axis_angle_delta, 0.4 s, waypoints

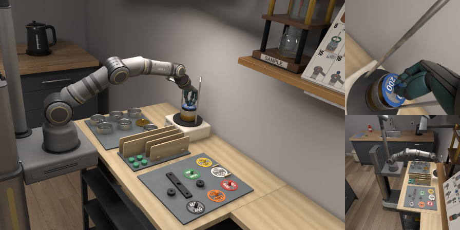R 695 -9 1010, 0 0 -100, 100 -1 0, 3, tips 12 30 104, 20 45 105, 5 47 105. Base. Camera -255 -1155 1663, 54 72 -44, 82 -56 8

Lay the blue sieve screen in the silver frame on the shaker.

position: -0.1 0.1 -1.1; rotation: 0.90 0.42 -0.13 0.1; gripper: 0.0; thumb: 0.0 1.0 -0.3; index: -0.1 -0.5 -0.2; middle: 0.0 -0.5 -0.2
base: 0.0 0.0 0.0
